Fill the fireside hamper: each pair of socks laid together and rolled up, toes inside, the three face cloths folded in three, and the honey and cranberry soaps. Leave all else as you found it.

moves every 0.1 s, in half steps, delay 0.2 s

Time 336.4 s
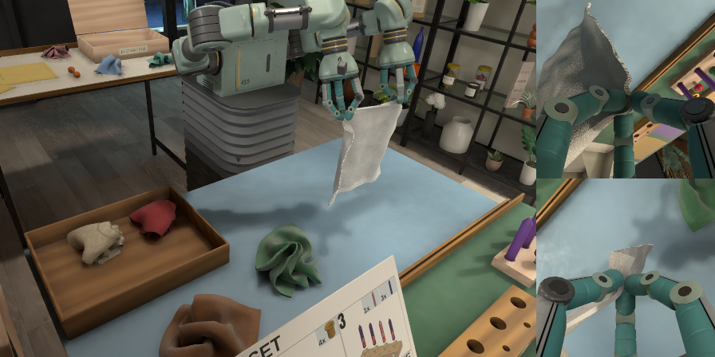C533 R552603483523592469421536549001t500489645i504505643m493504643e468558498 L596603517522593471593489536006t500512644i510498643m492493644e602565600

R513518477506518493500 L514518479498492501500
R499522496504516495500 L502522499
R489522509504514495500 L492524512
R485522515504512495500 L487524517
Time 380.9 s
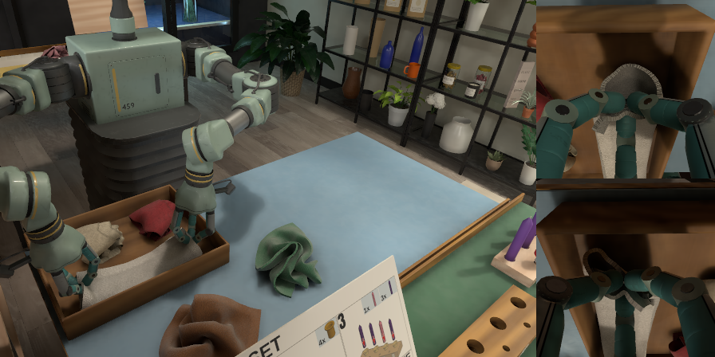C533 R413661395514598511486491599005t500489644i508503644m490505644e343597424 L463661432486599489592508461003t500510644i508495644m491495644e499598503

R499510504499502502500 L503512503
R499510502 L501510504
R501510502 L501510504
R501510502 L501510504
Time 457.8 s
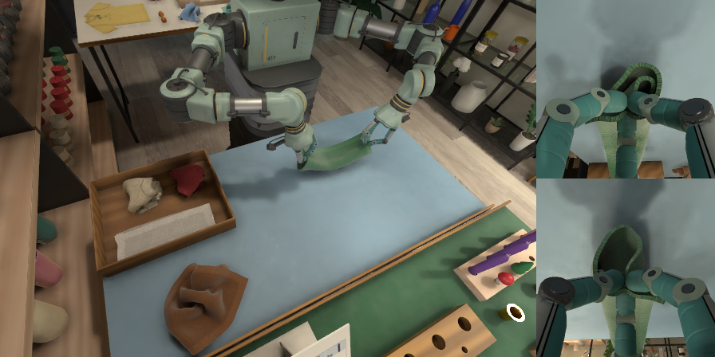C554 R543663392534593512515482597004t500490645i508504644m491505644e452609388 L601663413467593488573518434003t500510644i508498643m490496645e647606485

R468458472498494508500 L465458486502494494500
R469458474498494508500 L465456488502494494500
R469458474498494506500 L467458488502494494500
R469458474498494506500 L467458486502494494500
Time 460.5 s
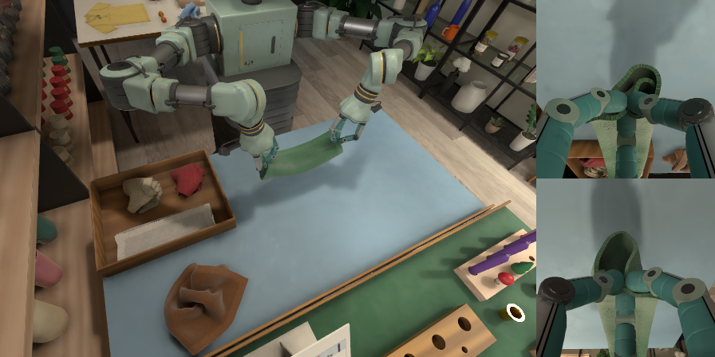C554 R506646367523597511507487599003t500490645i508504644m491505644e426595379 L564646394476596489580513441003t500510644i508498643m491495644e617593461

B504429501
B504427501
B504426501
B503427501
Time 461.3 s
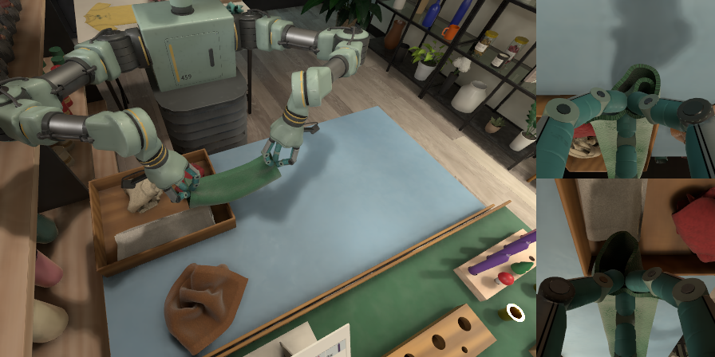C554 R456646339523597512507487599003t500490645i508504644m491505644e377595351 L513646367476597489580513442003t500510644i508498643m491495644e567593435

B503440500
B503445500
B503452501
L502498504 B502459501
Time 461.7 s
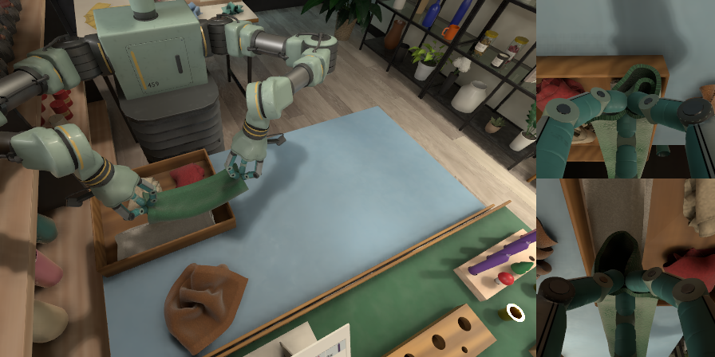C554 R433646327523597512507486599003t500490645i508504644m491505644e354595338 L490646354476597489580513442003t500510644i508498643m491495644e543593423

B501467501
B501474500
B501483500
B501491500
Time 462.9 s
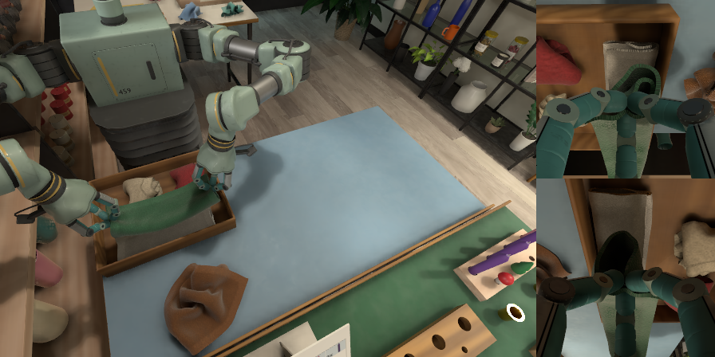C554 R416646318523597512506487599003t500490645i508504644m491505644e334595328 L473646345476597489581513442003t500510644i508498643m491495644e524593412

R500500502 L500500502
R494512500 L494514500
R488528497 L488528495
R484540495 L484540493500500498500
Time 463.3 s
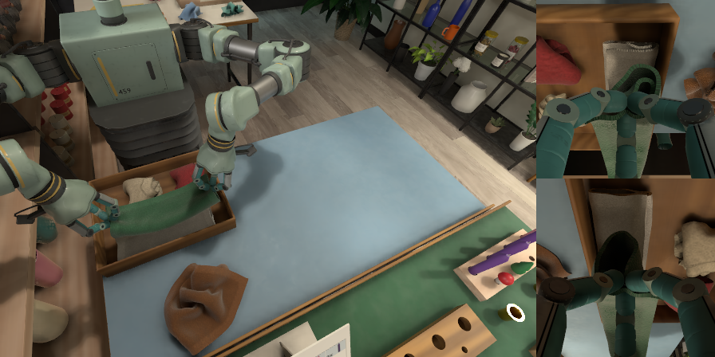C554 R417646318523597512506487599003t500490645i508504644m491505644e334595328 L473646345476597489581513442003t500510644i508498643m491495644e524593412

R484544493498502502500 L484542491
R484542493 L484542491500502498500
R486542495 L486542491
R486540495 L486542493
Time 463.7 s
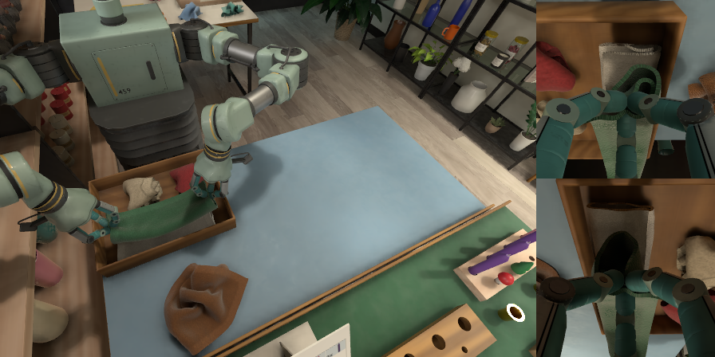C554 R414653316523597511507487599003t500490645i508504644m491505644e332598327 L471653343477597489581513442003t500510644i508498643m491495644e523597410

R486538495498500502500 L486540493500500498500
R490526497 L490526495
hold
Rt500512493 L500500502
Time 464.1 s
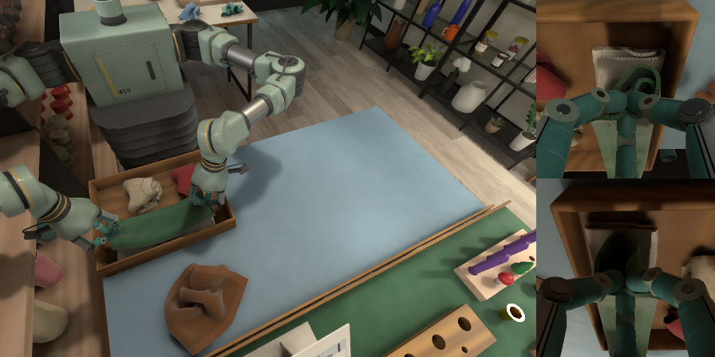C554 R411661315522597510507488599003t500490645i508504644m491505644e330603327 L469661341478597490580512442003t500510644i508498643m491495644e521601407

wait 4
R502496502
hold
hold
R500496502
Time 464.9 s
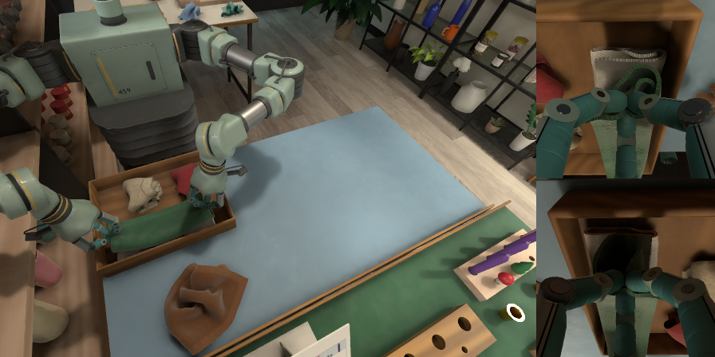C554 R411662315522597510507488599003t500490645i508504644m491505644e330603327 L468662341478597490580512442003t500510644i508498643m491495644e521602406

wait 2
R500500502 L500500502
R500504502 L500504502
R500510502 L500508502
R500512502 L500510502
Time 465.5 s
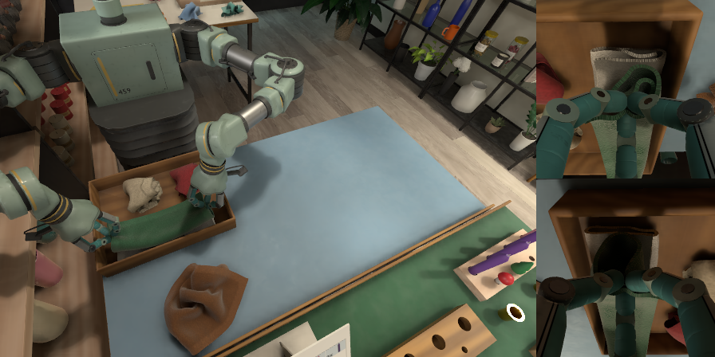C554 R411662315522597510507488599003t500490645i508504644m491505644e330603327 L468662341478597490580512442003t500510644i508498643m491495644e521602406

R500512502 L500512502
R500510502 L500512502
R500510502 L500512502
R500512502 L500512504
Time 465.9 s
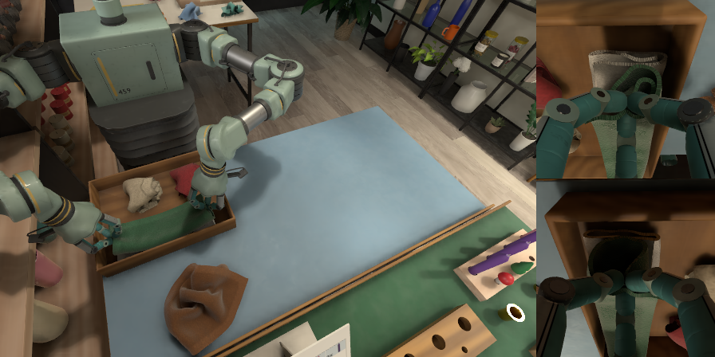C554 R411665315522597510507488599003t500490645i508504644m491505644e330605327 L468665341478597490580512442003t500510644i508498643m491495644e521603406

R500512502 L500512504
R500512502 L500510502
R500510502 L500510502
R500510504 L500510502
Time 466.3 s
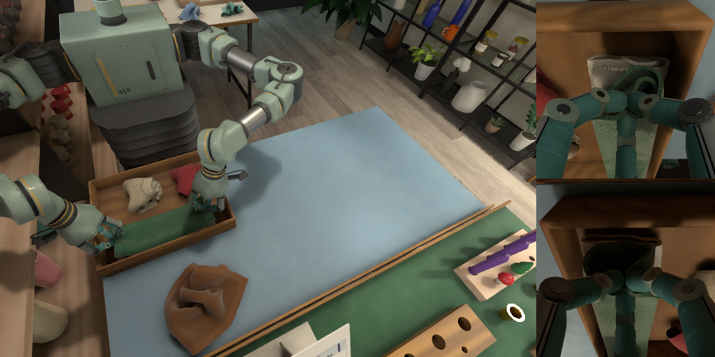C554 R411667315522597510507488599003t500490645i508504644m491505644e330606327 L468667341478597490580512442003t500510644i508498643m491495644e521605406

R500510504 L500512502
R500512504 L500512502
R498512502502502500500 L500512502
R500512502 L500510502
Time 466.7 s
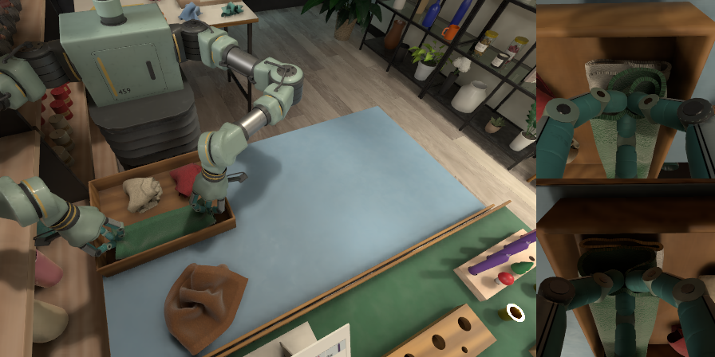C554 R411670315522597510507488599003t500490645i508504644m491505644e330607327 L468670341478597490580512442003t500510644i508498643m491495644e521607406

R500510502 L500510502
R500510502 L500510502
R500510502 L500512502
R500510502 L500512502
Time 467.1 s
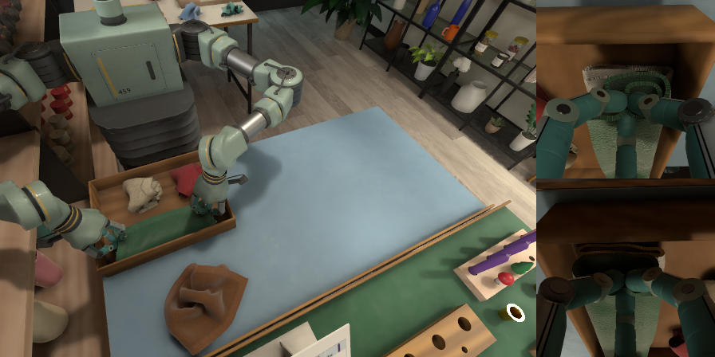C554 R411672315522597511508487599003t500490645i508504644m491505644e331609327 L468672341478597490580512442003t500510644i508498643m491495644e521608406

R500510502 L500512502
R500510502 L500508502
L500504502
hold
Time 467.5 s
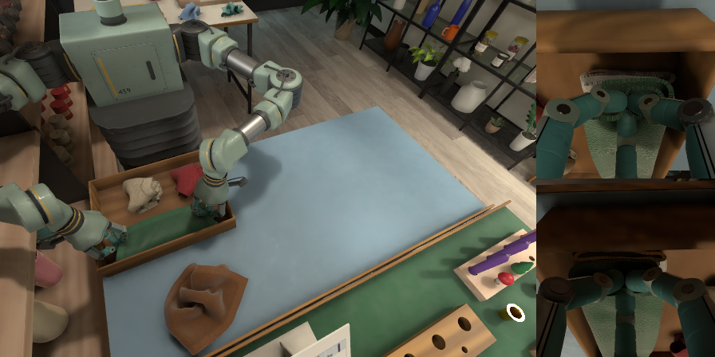C554 R411674315522597511508487599003t500490645i508504644m491505644e331610327 L468675341478597490580512442003t500510644i508498643m491495644e521610405

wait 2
R500500502 L500500504
R500502502498498498500 L500504504
R500506502 L500506504502500500500
R500506502 L500506504
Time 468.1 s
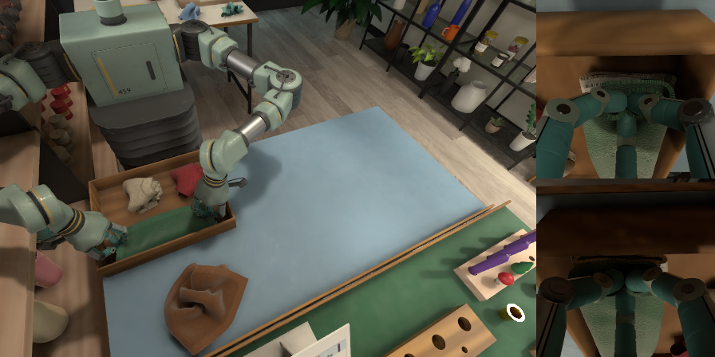C554 R411675315522597511508487599003t500490645i508504644m491505644e331611327 L468675341478597490580512442003t500510644i508498643m491495644e521610405

hold
hold
L500500502
hold
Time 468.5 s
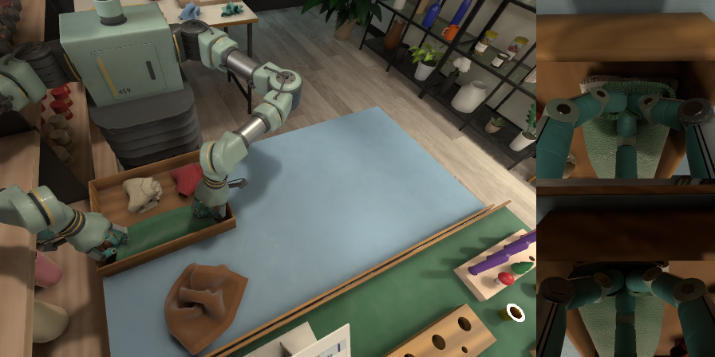C554 R411677315523597510507488599003t500490645i508504644m491505644e330612327 L468677341478597490580512442003t500510644i508498643m491496644e520611405

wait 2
R500498502498500504500 L500498502500500498500
R498498500496500508500t500507496i491495494m510494493 L502496502502500494500t500501500i499498500m503501499
R498496500495500510500t500497500i502501500m499501499 L502496504502500492500t500507502i505495502m496497501
R498496500495500510500t500490502i509506503m491505502 L502496502503500490500t500510503i509492503m492494502
R498496502496502508500t500489502i511507503m490506503 L502496504502500492500t500509502i509492503m491494502
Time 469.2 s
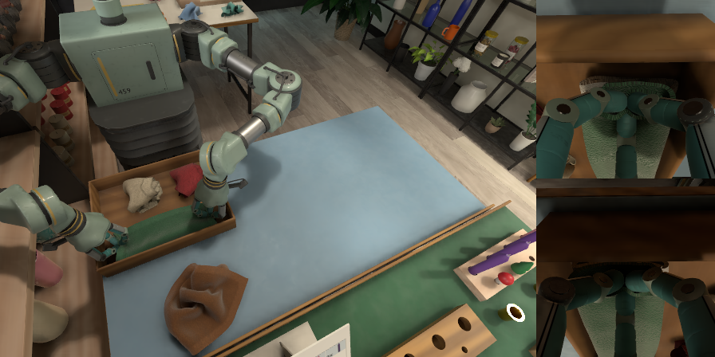C554 R411677315521597509507489599004t500489645i508504644m491505644e331611327 L469677341479597491581512442004t500510644i509498644m490495644e520611405

R498496502496502508500t500493502m491506503 L504496502502500492500t500506501m492495502
R496494502495500510500t500492500i511506501m487508502 L506494504505500490500t500511501i508495501m488493502
R496492500495500510500t500494500i510505500m488507501 L506492504505500490500i506497500m489493501
R496492500495500510500i506503500m489506501 L506490504505500490500t500505500m490494500
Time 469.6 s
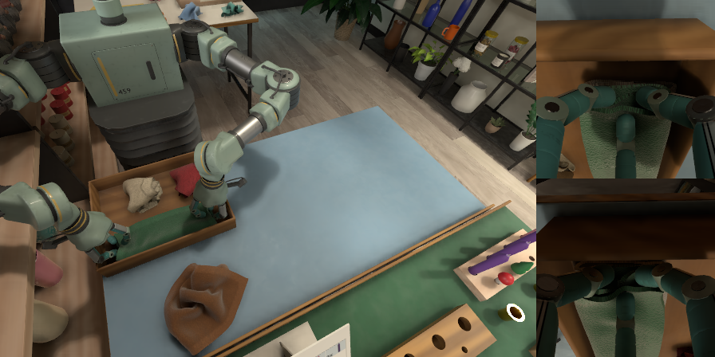C554 R411676314516599507509492599023t500479647i517510646m484509646e333610327 L469676342484599493581509442023t500520646i517490646m483490646e519608403

R494492500495500510500i501501500m493504500 L506492506505500490500t500500499
R494492500495500512500m496502500 L506492504505500490500
R494490500495500510500t500502500m499500500 L506490504505500490500t500498500i498501500m499499500
R494486500495500510500t500505498i495497498m507496498 L508488506505500490500t500495499i494504498m507504498
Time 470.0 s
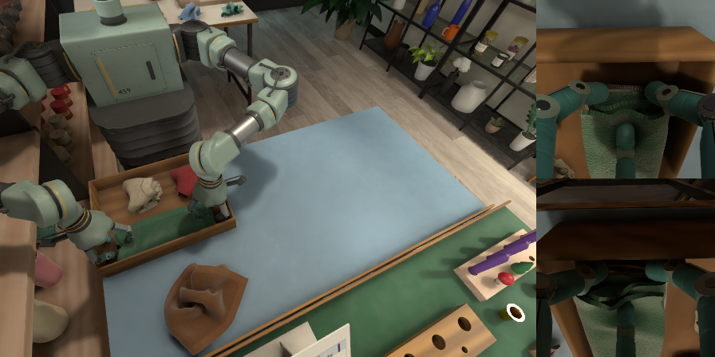C554 R410676314509599504509495599042t500473647i525514646m472516647e336607326 L471675342490599496581505442041t500528647i523487647m473484646e517606401

R492484500496500508500t500499500i499500500m504497500 L508484508505500490500t500500501i501500500m504502500
R490482499496500508500m504498500 L510480509502500492500t500502500m503502500
R490480499498500508500i502501501 L510478509502500492500m501501501
R494472500 L508474506
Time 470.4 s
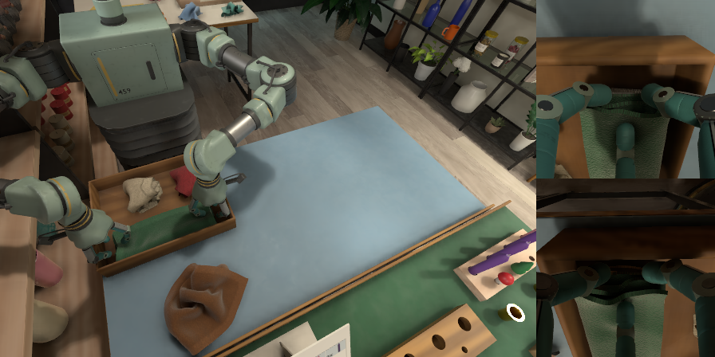C554 R408674313503600501509498600036t500476646i522513646m475514646e338604326 L472674343497600499582502442034t500524646i520489646m476486646e515602400

R498464502 L504466504
R502458500 L502460502
R502458502 L502458502
R502456500 L504456500
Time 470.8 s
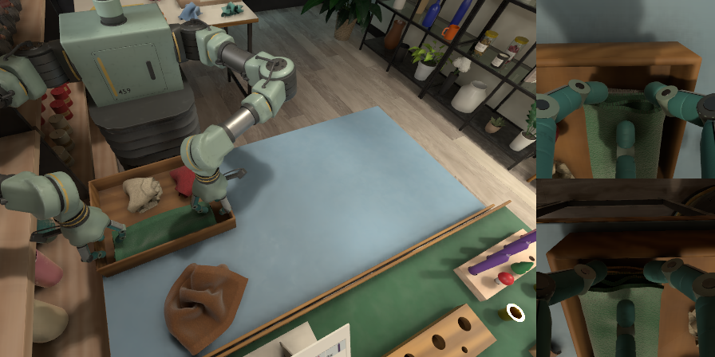C554 R407670313500600500509500600038t500473647i523513646m476514646e338601326 L473669344500600500582500442038t500527646i523487646m476486647e515598400

R500458500 L504458502
R500458500 L504456502
R500460500 L502460502
R500472502 L502472502
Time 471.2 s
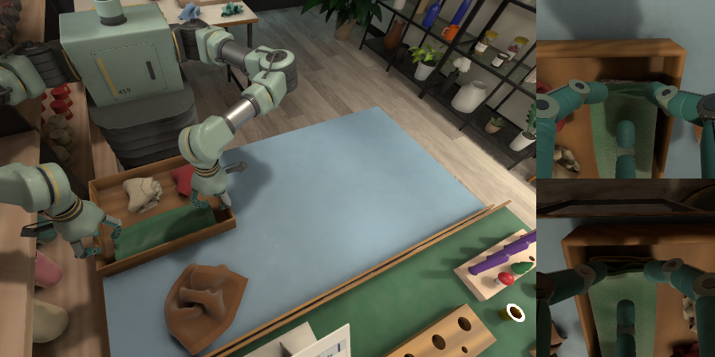C554 R407663312500600500509500600038t500473647i523513646m476514646e338596327 L474663343500600500582500442038t500527646i523487646m477486647e515594401

R500484502 L500486502
hold
hold
hold
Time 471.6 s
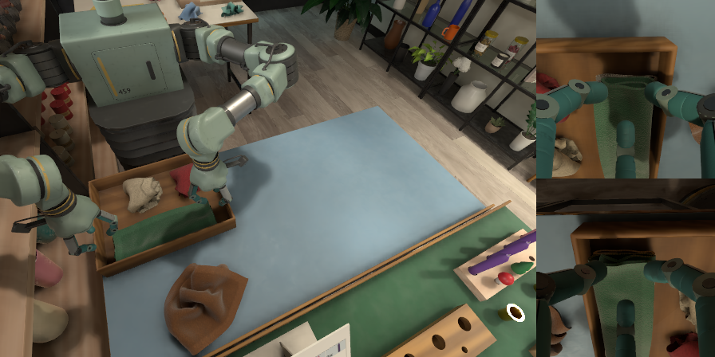C554 R407657312500600500509500600038t500473647i523513646m476514646e338593327 L474657343500600500582500442038t500527646i523487646m477486647e514591401

R508492492496510498500t500499500i501501500 L513498481496494500500t500501500i501499500m499500500
R515486481494520496500 L526498459490488497500
R522482473492528494500 L535498444486484497500
R522482471492530494500 L537498442486482497500
R522482471492530494500 L537498442486482497500
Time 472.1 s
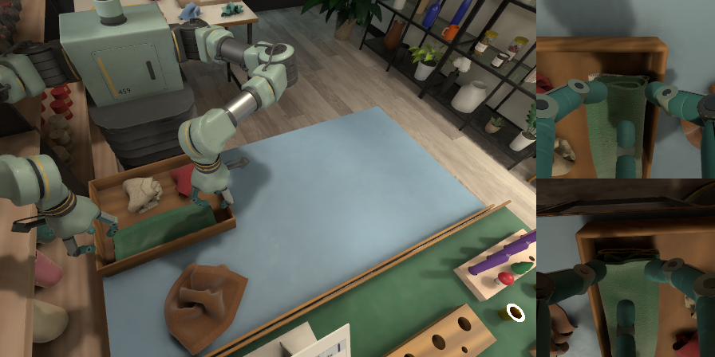C554 R408656310501600499514501599039t500472647i524514646m476514646e339593327 L476657340500600498584498445039t500528646i524486646m476486647e514591401

R522482471492530494500 L537496442486482497500
R522482471492530492500 L537496444486484495500
R522482473492530492500 L537496442486484495500
R522480471492530494500 L535498442486484495500
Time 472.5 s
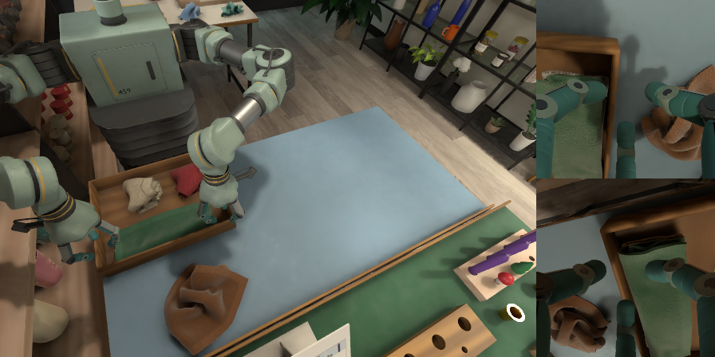C554 R412653304504600494533504594040t500472647i524514646m476514646e342593327 L483657329503599490589493455040t500528646i524486646m476486647e512593398

R522480473492530494500 L535500442486482497500
R522480473492530494500 L537498442486482497500
R522482473492530494500 L537498444486482497500
R522482471492530494500 L535496444486484495500
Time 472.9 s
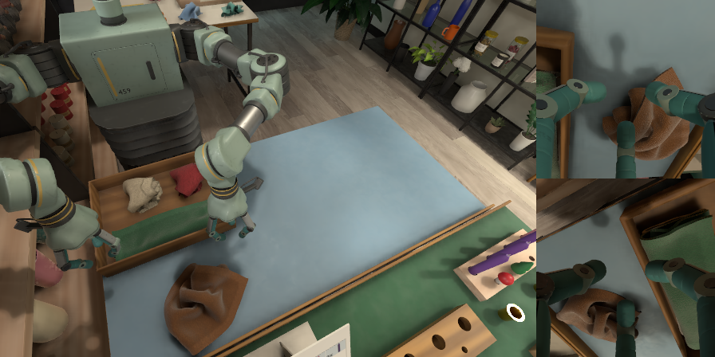C554 R417650299507599488550507586040t500472647i524514646m476514646e345593326 L490657317507598482593487465040t500528646i524486646m476486647e509595395

R522482473492528494500 L533498448486484495500
R513486483494520496500 L524498463
R506492494
hold
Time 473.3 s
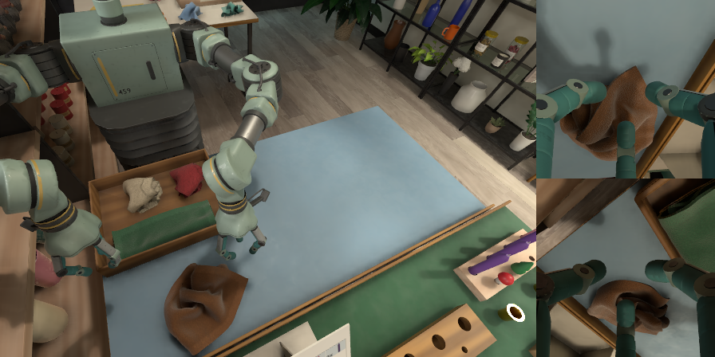C554 R420648293508598482566508575040t500472647i524514646m476514646e349592326 L497657306511596475596483477040t500528646i524486646m476486647e504597391

hold
hold
hold
L496510500500490504500
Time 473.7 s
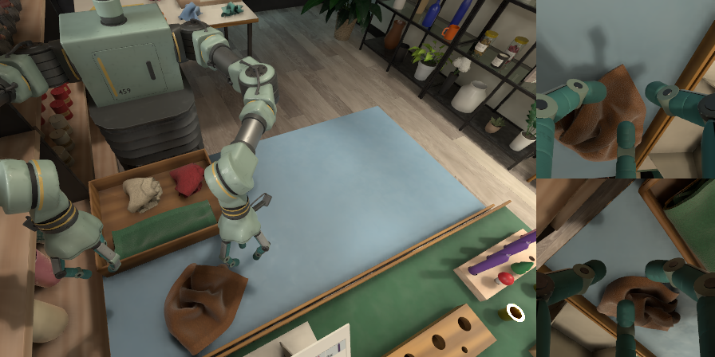C554 R421647292508598481569508572040t500472647i524514646m476514646e349592326 L498657304512596474596482479040t500528646i524486646m476486647e503598390

L492524496499482510500
L488536491499478512500
L488538491499476514500
L488536491499476512500
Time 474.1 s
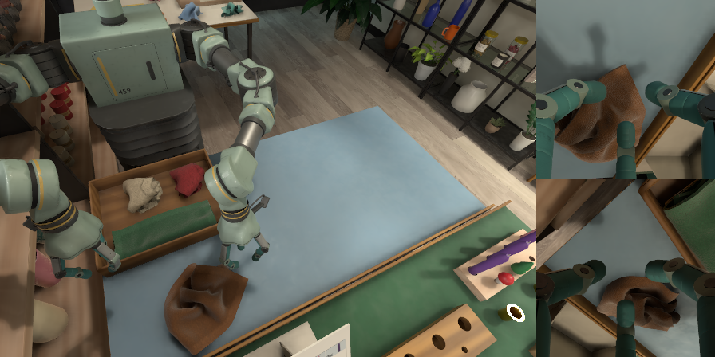C554 R421647292508598481569508572040t500472647i524514646m476514646e349592326 L497660303510596474598486486040t500528646i524486646m476486647e502599389

L488536493499476512500
L488536491499476512500
L488536493499478512500
L492536494499482510500
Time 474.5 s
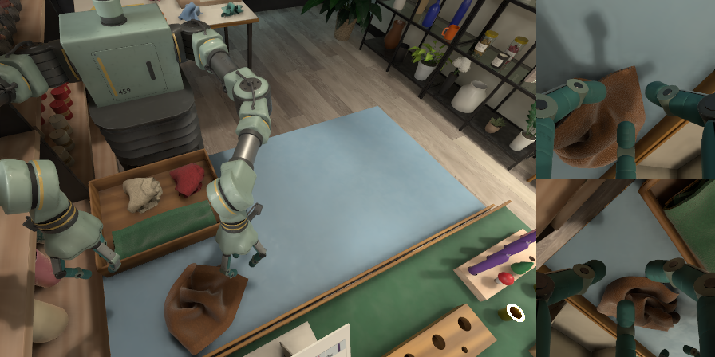C554 R421647292508598481569508572040t500472647i524514646m476514646e349592326 L495667301507597476600493500040t500528646i524486646m476486647e499605386

L500534496502486508500
L502534496504488506500
L502534498504490506500
L502534498504490504500
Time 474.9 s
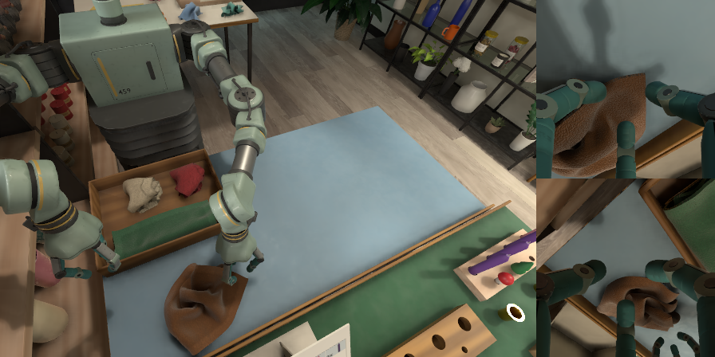C554 R421647292508598481569508572040t500472647i524514646m476514646e349592326 L494674299503597477599500512040t500528646i524486646m476486647e495610384

L502532498502490504500
L500520500
hold
hold
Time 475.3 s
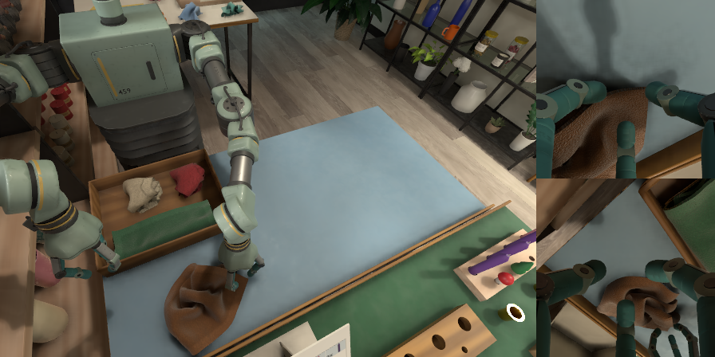C554 R421647292508598481569508572040t500472647i524514646m476514646e349592326 L495681297501598479598502518040t500528646i524486646m476486647e488615380

L500496508500500500500
hold
hold
hold
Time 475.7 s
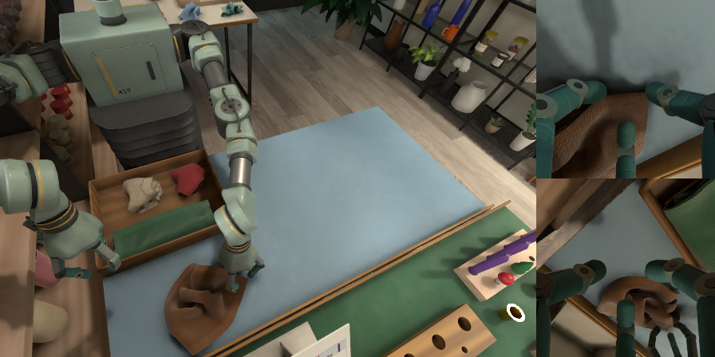C554 R421647292508598481569508572040t500472647i524514646m476514646e349592326 L495682297501598479598503519040t500528646i524486646m476486647e487616380

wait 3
L500500508
L500502506
L500504506
L498504506
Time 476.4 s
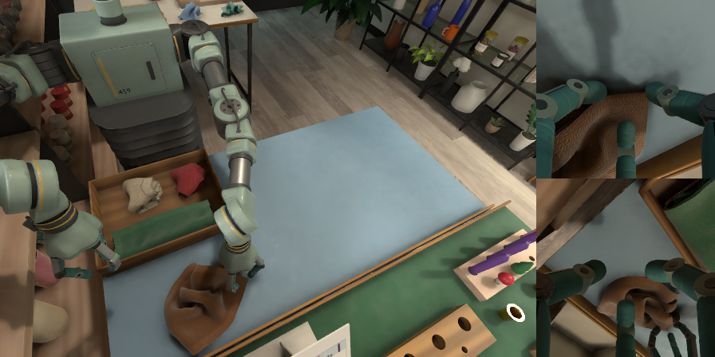C554 R421647292508598481569508572040t500472647i524514646m476514646e349592326 L495682297501598480598503519040t500528646i524486646m476486647e486616380

hold
hold
Li501499501
L500504506
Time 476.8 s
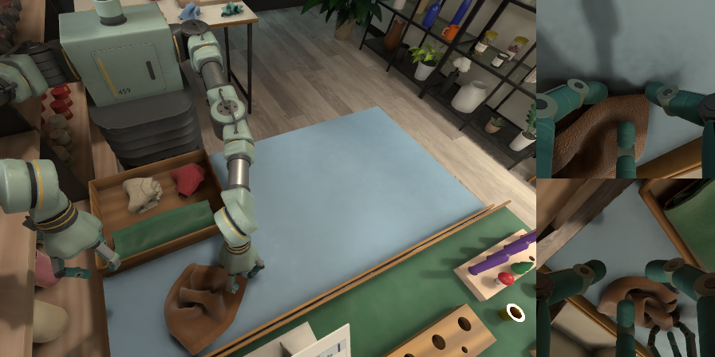C554 R421647292508598481569508572040t500472647i524514646m476514646e349592326 L495682297501598480598503519039t500528646i523487646m476486647e484617379

Li501498502
Lt500499500i500500501m502501500
Lt500494498i493503498m509505497
Lt500488496i486508494m516509493
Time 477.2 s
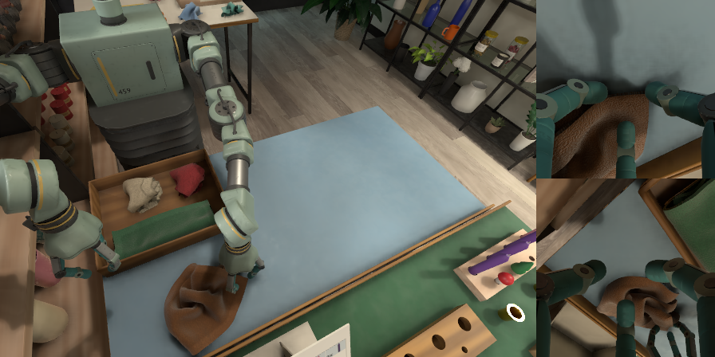C554 R421647292508598481569508572040t500472647i524514646m476514646e350592326 L495682297501598480598503519039t500528646i524487646m476486647e483617379

Lt500484494i481511491m520511490
hold
L497498510t500508504i510494506m489493506
L497500510t500509505i510494507m490494507
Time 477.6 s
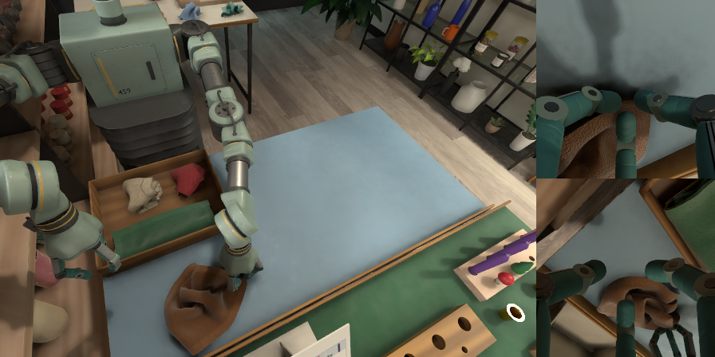C554 R421647292508598481569508572040t500472647i524514646m476514646e350592326 L495684296501598480598503519006t500514642i509495640m492496639e483617379

L500502508t500503503i503498504m497498504
L500506508t500496499i493503498m508504497
Lt500496499i495503498m507504497
Lt500493498i492505496m509505496
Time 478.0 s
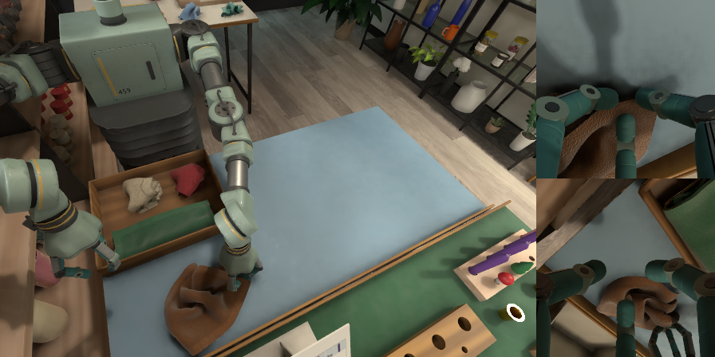C554 R421647292508598481569508572040t500472647i524514646m476514646e349592326 L495683296502598479598502519016t500518645i513492644m487492644e483617378

hold
Lt500492497i490506494m510506494
L495504510t500493497i490505494m510506494
Li489505495
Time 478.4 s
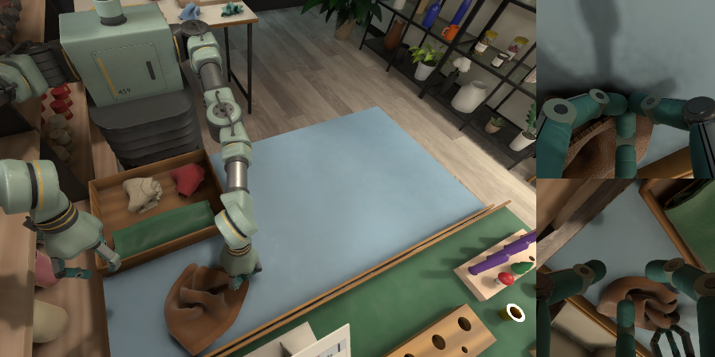C554 R421647292508598481569508572040t500472647i524514646m476514646e350592326 L495684296502598479598502519000t500510642i507497641m494497641e482618378

Lt500496499i490504496m508504496
Li492503496m507503497
L497504510t500497500i493502497m506502498
Lt500494497i489505493m510505494
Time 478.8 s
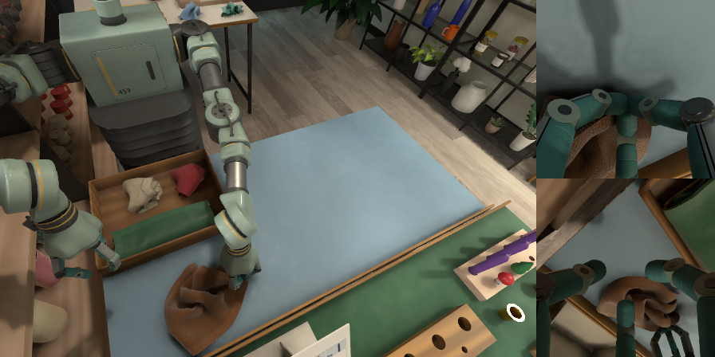C554 R421647292508598481569508572040t500472647i524514646m476514646e350592326 L495684296502598479598502519000t500509642i506498642m495498641e481618378

Lt500493497i488506492m512506493
Lt500493497i487506492
Lt500493497
hold
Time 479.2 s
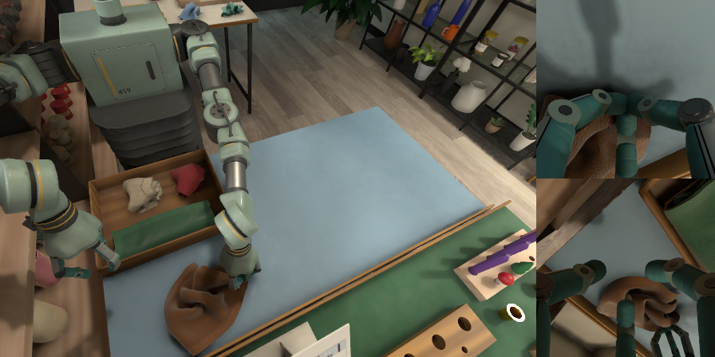C554 R421647292508598481569508572040t500472647i524514646m476514646e350592326 L495684296502598479598502519000t500508642i506498643m495498642e480618377

L495504510m512506493
Lt500492496
hold
L497504512i487506491
hold
Lm513507492
hold
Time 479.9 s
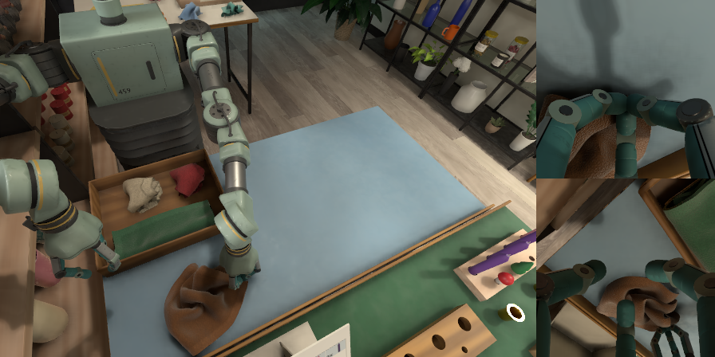C554 R421647292508598481569508572040t500472647i524514646m476514646e350592326 L495684296502598479598502519000t500508643i506498643m495498642e480618378

hold
L495490512
L493484518
L493476520
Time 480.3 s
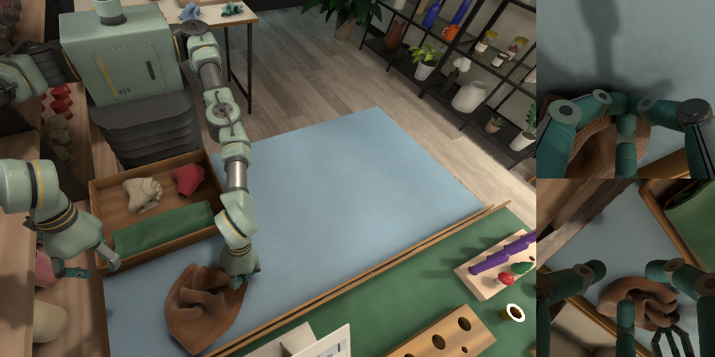C554 R421647292508598481569508572040t500472647i524514646m476514646e350592326 L495684296502598479598502519000t500508643i506498643m495498642e481618378

L495472522t500496499i492503496m508504496
L495464520498502500500t500497499i493502497m506503497
L497464522498504498500t500495497i491503495m508504495
L499470520498504498500t500500503i500498503m499499503
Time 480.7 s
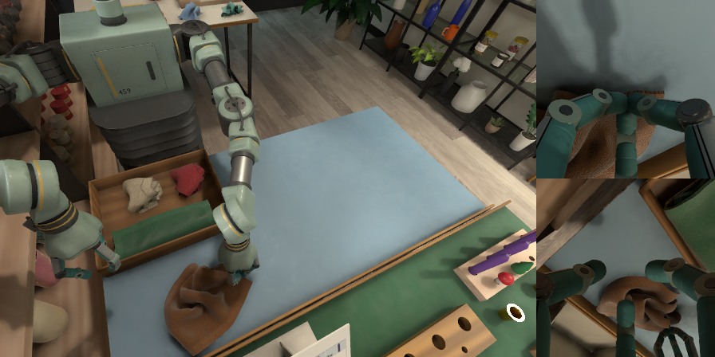C554 R421647292508598481569508572040t500472647i524514646m476514646e349592326 L494680298502598479598502519000t500509644i507498643m495498643e489615381

hold
L500492508t500499502i499499502m500500502
Lt500495500i496502500m503502500
Lt500498499i498501499m502501499
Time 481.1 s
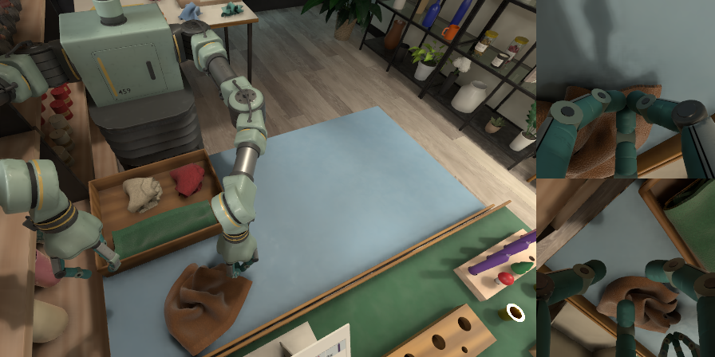C554 R421647292508598481569508572040t500472647i524514646m476514646e349592326 L494676301502598478599501517001t500510647i508496647m493496646e495612384

L489488509502496500500t500502499i501499499m499499499
L479476517504492498500t500510500i508495500m491495500
L469464522506488498500t500517500i515491500m485491500
L465460524506486498500t500516500i515491500m485491500
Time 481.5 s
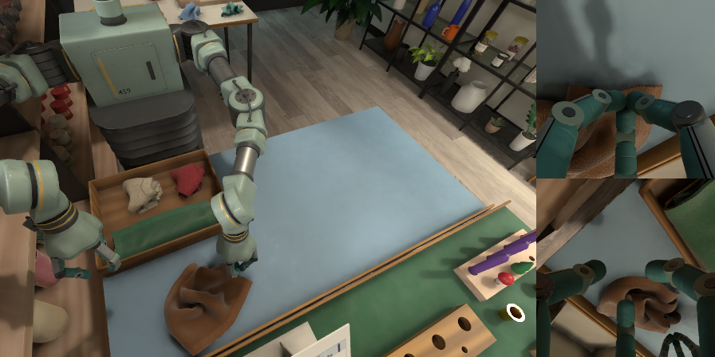C554 R421647292508598481569508572040t500472647i524514646m476514646e349592326 L493675301502598479598501518002t500510647i508496646m493496646e495611384

L463460524508486498500
L465460522508486498500
L461470514506488498500
L460482504504490500500
